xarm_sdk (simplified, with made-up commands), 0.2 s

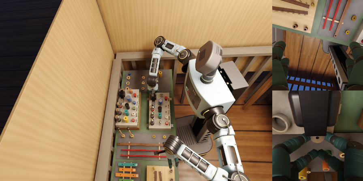R 305 -268 902, -5 -20 -98, 97 -25 0, 19, tips 18 -18 130, 19 17 131, -19 7 127, -19 -6 128. L 340 300 1119, 0 0 -100, 0 -100 0, 112, tips 19 66 131, 19 -66 131, -19 -66 131, -19 66 131. Base. Camera 447 482 2176, 0 -53 -85, -97 19 -12
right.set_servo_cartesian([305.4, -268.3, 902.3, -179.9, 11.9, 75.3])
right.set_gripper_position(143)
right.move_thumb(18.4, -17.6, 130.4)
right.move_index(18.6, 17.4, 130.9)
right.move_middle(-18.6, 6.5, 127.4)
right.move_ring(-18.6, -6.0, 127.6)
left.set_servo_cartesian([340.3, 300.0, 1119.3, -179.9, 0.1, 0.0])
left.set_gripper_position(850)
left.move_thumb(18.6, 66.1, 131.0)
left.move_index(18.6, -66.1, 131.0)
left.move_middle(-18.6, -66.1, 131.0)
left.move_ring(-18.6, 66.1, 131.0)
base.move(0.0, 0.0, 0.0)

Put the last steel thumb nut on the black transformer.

right.set_servo_cartesian([305.5, -267.7, 897.0, -180.0, 11.8, 75.4])
right.set_gripper_position(29)
right.move_thumb(18.4, -7.3, 127.3)
right.move_index(18.6, 1.3, 124.9)
right.move_middle(-18.6, 1.7, 125.3)
right.move_ring(-18.6, -1.1, 125.6)
left.set_servo_cartesian([340.2, 299.9, 1119.3, -180.0, 0.0, 0.0])
